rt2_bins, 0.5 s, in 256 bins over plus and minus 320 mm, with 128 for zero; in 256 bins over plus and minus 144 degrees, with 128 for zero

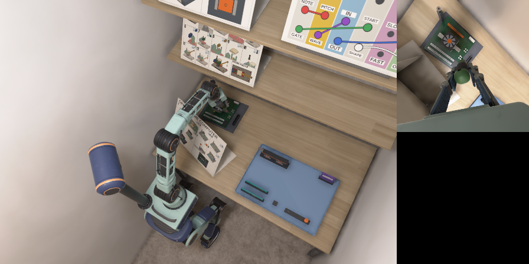R 606 -8 220, 22 -2 -97, 79 -58 20, 31. Base. Camera -65 -619 1800, 26 37 -89, 52 -83 -19

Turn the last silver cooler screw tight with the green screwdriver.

0 133 137 123 122 131 155 210 128 128 128
